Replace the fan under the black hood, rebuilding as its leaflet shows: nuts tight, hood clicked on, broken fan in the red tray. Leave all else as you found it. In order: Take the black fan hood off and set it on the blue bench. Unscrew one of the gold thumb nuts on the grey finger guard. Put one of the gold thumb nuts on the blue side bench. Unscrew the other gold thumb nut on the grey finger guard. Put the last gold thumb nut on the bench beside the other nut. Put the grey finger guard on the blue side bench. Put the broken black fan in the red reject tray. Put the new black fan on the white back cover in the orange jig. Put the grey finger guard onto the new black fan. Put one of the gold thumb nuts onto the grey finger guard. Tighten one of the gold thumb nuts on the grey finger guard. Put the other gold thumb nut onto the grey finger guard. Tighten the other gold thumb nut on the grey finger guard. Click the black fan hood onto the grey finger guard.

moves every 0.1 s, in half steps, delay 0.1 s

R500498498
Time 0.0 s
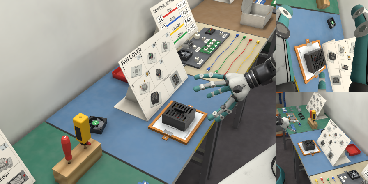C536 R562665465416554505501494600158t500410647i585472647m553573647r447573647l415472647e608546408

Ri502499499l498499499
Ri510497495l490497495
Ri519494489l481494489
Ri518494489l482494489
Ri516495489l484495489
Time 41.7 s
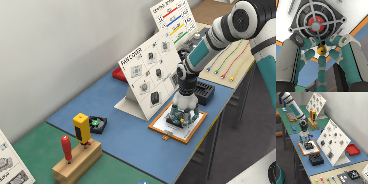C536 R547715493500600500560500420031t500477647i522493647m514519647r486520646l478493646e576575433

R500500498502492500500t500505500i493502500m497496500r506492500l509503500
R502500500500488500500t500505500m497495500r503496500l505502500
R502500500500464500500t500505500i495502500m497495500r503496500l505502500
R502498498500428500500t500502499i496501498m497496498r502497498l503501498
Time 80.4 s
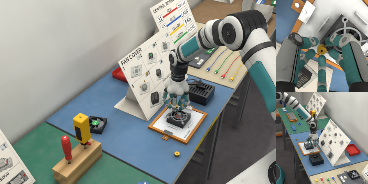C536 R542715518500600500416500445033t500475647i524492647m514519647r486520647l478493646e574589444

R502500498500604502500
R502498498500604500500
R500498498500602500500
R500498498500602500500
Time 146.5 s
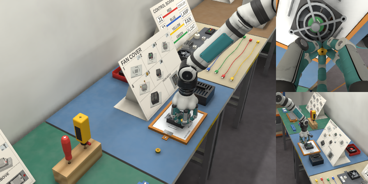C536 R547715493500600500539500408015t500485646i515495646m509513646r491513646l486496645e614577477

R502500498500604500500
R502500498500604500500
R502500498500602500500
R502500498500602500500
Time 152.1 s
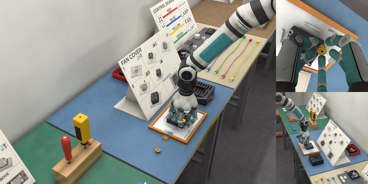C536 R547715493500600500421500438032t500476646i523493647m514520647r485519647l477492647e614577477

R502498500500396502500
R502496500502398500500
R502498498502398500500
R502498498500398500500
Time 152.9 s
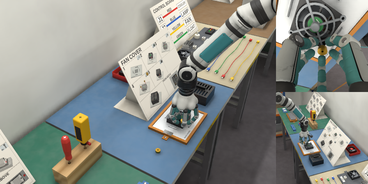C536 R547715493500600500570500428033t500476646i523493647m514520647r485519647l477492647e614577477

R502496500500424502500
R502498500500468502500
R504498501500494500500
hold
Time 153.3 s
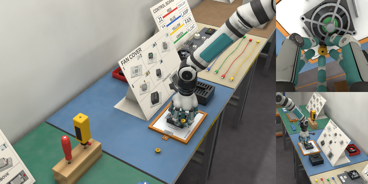C536 R547715493500600500590500456032t500476646i523493647m514520647r485519647l477492647e614577477

Ri499500500r501500500
R502498498t500504500i496501500m498497500r503497500l504501500
R504498499500504500500t500507500i493502500m496494500r505494500l507502500
R504498499500508500500t500505500i495502500m497496500r503496500l505502500
R504498499500512500500t500505500i494502500m497496500r503495500l505502500
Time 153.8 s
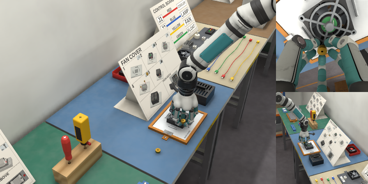C536 R548715493500600500589500454024t500481647i519494647m512516647r489516647l481494647e614577477

R502498498500536500500t500505500i495501500m497496500r503496500l505502500
R502498498500572500500t500504498i494502497m496495497r504495497l506502497
R504498499500596500500t500507495i489504492m493491493r507490493l510503493
R504498499500602500500t500511493i483507488m490487490r509486489l515505490
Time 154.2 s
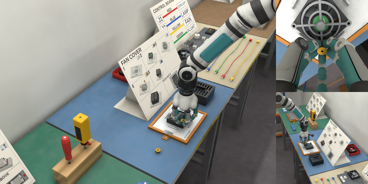C536 R548715493500600500564500423017t500483647i516494647m510513646r491513647l485495647e614577477

R502496498500602500500t500514492i481508487m490486489r511484488l518506488
R502496498500602500500
R502496498500602500500l518505489
R504496499500604500500r510484488
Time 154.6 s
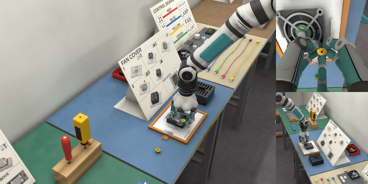C536 R548716493500600500482500402014t500484646i514494646m509512645r492512646l486496645e614577477

R504496499500604500500i482509488l518504489
R504496499500602500500
R504496499500602500500
R504496499500602500500
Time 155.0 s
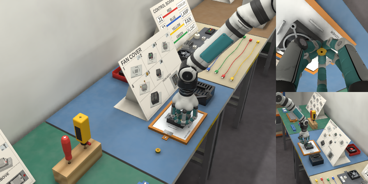C536 R548716493500600500417500444014t500484646i514495646m508512645r491513646l485495646e614577477

R502496498500602500500
R502496498500602500500
R504496499500604500500
R504496499498604500500
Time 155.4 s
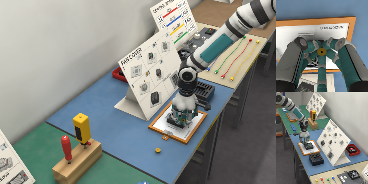C536 R548716493500600501402500520015t500484646i514495646m508512645r491513646l486495646e614577476

R504496499498602502500
R504496499500602500500i483508488m492486490r510483487
R502496498500602500500
R502496498500602500500
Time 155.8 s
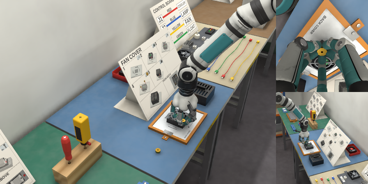C536 R548716493500600500444500583015t500485646i514495645m508512645r491513646l486496645e614577477

R502494498500602500500
R502496498500604500500
R502496498500604502500
R502494498500602502500
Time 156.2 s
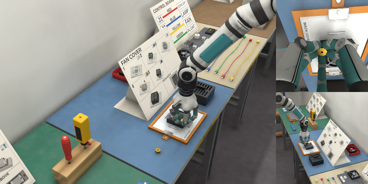C536 R548716493500600500511500599015t500485646i514495646m508512645r491513646l486496645e614577477

R502496498500602500500
R502496498500602500500
R502494498500602500500
R502496498500604500500
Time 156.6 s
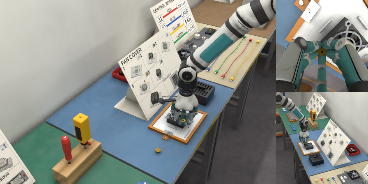C536 R548716493500600500583500555015t500485646i515495646m509512645r491512645l486496645e614577477

R502496498500604500500
R502494498500590502500
R502496498502550500500
hold
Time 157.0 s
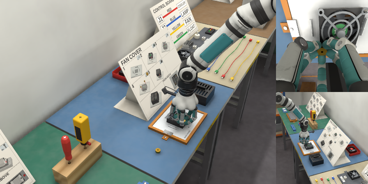C536 R548716493500600500600500497015t500485646i515495646m509512645r491512645l486496645e614577477

hold
R502494498500498502500t500512493i484508490m493487492r510485490l516502491
R502492498500494502500t500505497i493504496m497494497r504493496l507501496
R502492498500490500500t500499500i499500500m499500500r499500500l500501500
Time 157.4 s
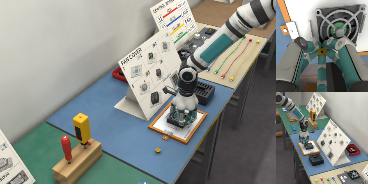C536 R548716493500600500600500498015t500484646i515495646m509512646r491513646l486495645e614577476

R502494498500482500500i500500499m500501500l499500500
R502494498500448500500i500500499r500500499
R504496501500414500500t500500499i500500499m501500499r500500499l499500499
R502498500500400500500t500499500i501499500m501500499r499502500l498500500
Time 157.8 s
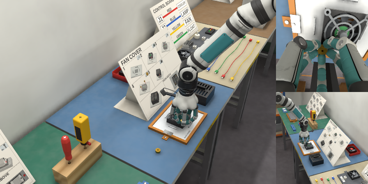C536 R548715493500600500596500527019t500483646i517494646m510515646r490513645l485495646e614576476

R502498500500398500500t500494500i505498500m504503499r497505500l494498500
R502498498500398500500i506497500m505505500r497505501l493498501
R504498499500398500500i505499500m503504501r497504501l495498501
R504498501500398500500t500498500
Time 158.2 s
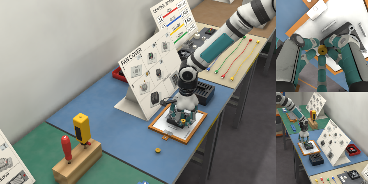C536 R548715493500600500541500591030t500477646i522492646m514519646r487518646l478493646e614576476

R502498500500398500500t500499501r499502501
R502498500500398500500
R502498500500398500500
R502496500500396500500
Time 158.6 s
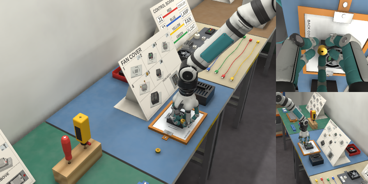C536 R548715493500600500464500593032t500476647i523493646m514519646r486519647l478493646e614576477

R502496498500396500500
R502498498500398500500
R502498498500398500500
R502498500500398500500
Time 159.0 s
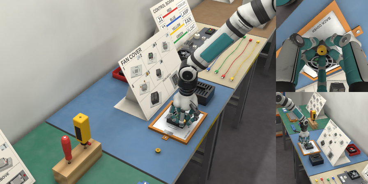C536 R548715493500600500408500540032t500476647i523493646m514519646r486520647l478493646e614576477

R502498500500398500500
R504498501500398500500
R504498499502398500500
R502498498502398500500
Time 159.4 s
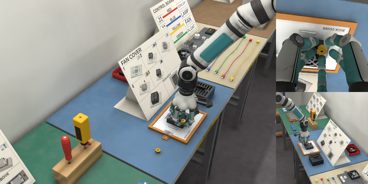C536 R548715493500600500404500473032t500476647i523493646m514519646r486520647l478493646e614577477

R502498498500398500500
R502498500500398500500
R502498500500398500500
R502496500500396500500
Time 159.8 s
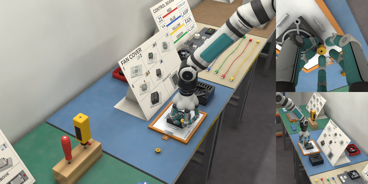C536 R548715493500600500451500413032t500476647i523493646m514519646r486520647l478493646e614576476

R502498498500396500500
R502498498500398500500
R504498501500398500500
R504498501500398502500
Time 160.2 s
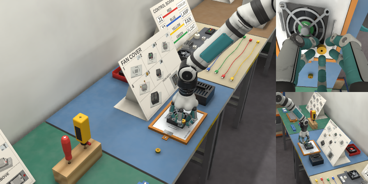C536 R548715493500600500537500407032t500476647i523493646m514519646r486520647l478493646e614577477

R502498498500398502500
R502496498502398500500
R502496500502424500500
R502498500500468500500
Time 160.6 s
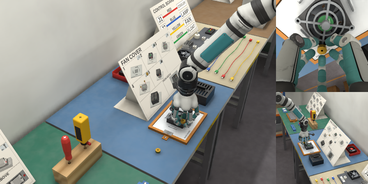C536 R548715493500600500589500454032t500476647i523493646m514519646r486520647l478493646e614576476

hold
R502498498500500500500
Rt500501500r500499500
R502498500500502500500t500504500i497501500m498497500r502496500l503501500
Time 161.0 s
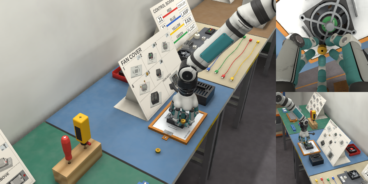C536 R548715493500600500590500456032t500476647i523493646m514519646r486520647l478493646e614577476

R502500500500504500500t500506500i494502500m496495500r503496500l507502500
R504500501500508500500t500506500i491503500m494492500r504496500l505501500
R504500499500510502500t500506500i496501500m497496500r504495500l505502500
R502498498500536502500t500505500i495501500m497496500r503495500l505502500
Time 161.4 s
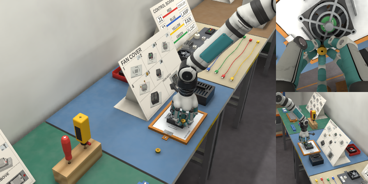C536 R548715493500600500588500452020t500482647i517495647m510514647r489515647l483494647e614577477

R502498498500574500500t500504497i496501497m497496497r503496497l505502497
R502498498500596500500t500509494i488504493m492489492r507490492l512503493
R502498498500602500500t500514491i482506488m488484487r510485488l517505488
R504496501500602500500t500515491i481507488m488484487r510485488l517506488
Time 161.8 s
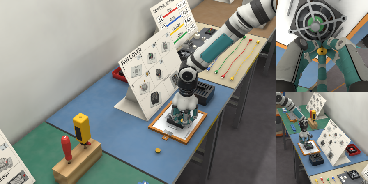C536 R547716493500600500548500412015t500484646i515495646m509512646r492512646l486495646e614577476

R504496501500602500500r510486489
R504496499500602500500
R502496498500604500500i483506489
R502496498500604502500m490483488r509486490l517506489
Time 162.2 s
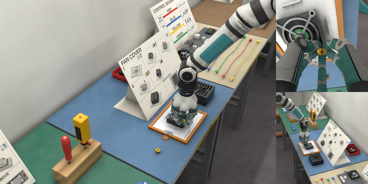C536 R547716493500600500462501407014t500484646i515495645m508513645r492512645l486495645e614577477

R504496499500602502500
R504496499498602500500
R502496498498602500500
R502496498500602500500
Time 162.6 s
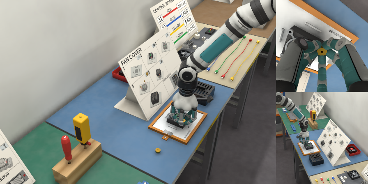C536 R547716493500600500412500452014t500484646i514495645m508513645r492512645l486495645e614577477

R502496498500602500500
R502496498500604500500
R502496498500604502500
R502496498500602502500
